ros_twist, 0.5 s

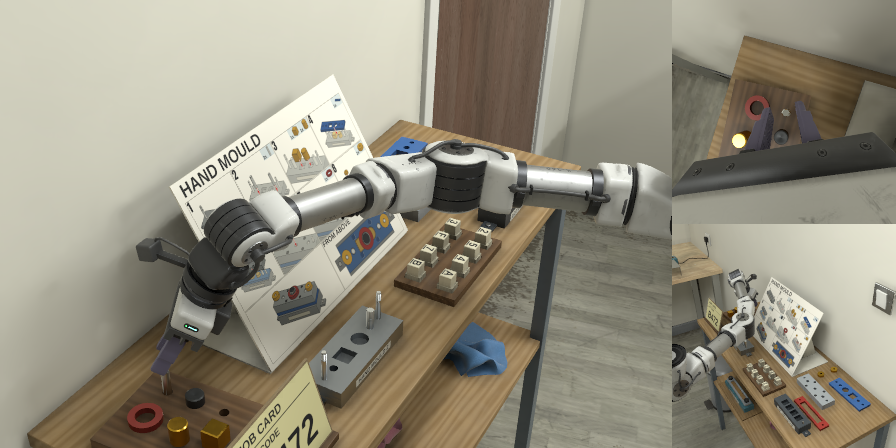R 741 584 86, 41 29 -87, 58 -82 0, 32. Camera 8 1189 894, 50 -67 -55, -81 -59 -1

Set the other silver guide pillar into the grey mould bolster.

twist: {linear: {x: 0.003, y: 0.000, z: -0.059}, angular: {x: 0.00, y: 0.00, z: 0.00}}
gripper: {position: 0.032}
